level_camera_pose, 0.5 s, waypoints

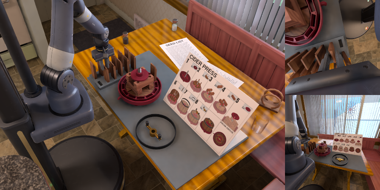R -212 980 1122, 0 100 -1, -82 0 -57, 22. Base. Camera 1862, 0 73 68, 100 0 0
R447745530500600499418500443022 B500500500

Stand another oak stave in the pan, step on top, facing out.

R447745530500600499418500443000
